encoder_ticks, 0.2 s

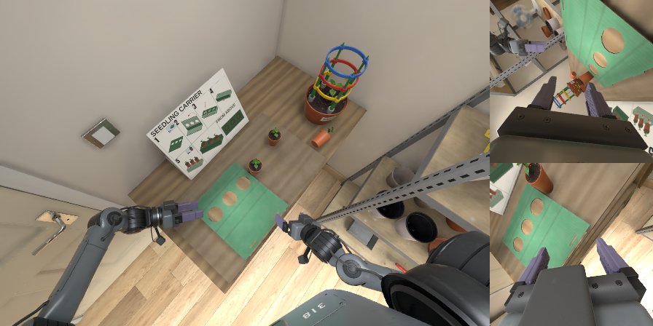R joints -45 34 -30 122 29 -37 47, 219 -222 138, 57 3 -82, -36 -89 -28, 94. L joints 36 33 -65 65 -59 34 48, 401 70 173, -20 -90 -39, 72 13 -68, 56. Torso joints 771. Base. Head -28 69. Camera 210 -26 958, 32 -17 -93, -46 -89 0
1532,2437,1701,3441,2381,1632,2578,94,2455,2420,1306,2788,1377,2429,2591,56,771,0,0,2048,1734,2829

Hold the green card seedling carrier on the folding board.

1554,2466,1675,3405,2365,1700,2501,94,2296,2461,1452,2847,1470,2407,2738,52,771,0,0,2048,1734,2829
